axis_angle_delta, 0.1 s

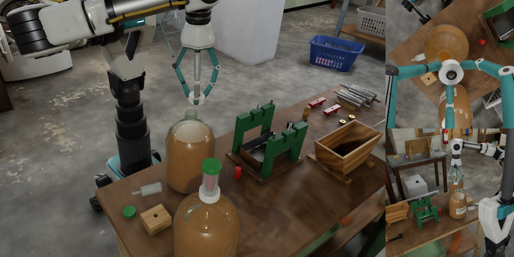R 516 -76 333, 0 0 -100, 95 32 0, 38, tips 0 -23 198, 22 14 199, -23 14 199. Camera 1047 -574 750, -59 55 -59, 67 75 2

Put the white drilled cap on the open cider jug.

position: 1.0 -2.3 -0.7; rotation: -0.87 -0.14 -0.47 0.3; gripper: 2.3; thumb: 0.0 2.4 -0.8; index: -3.5 -1.9 -1.5; middle: 3.6 -2.0 -1.5
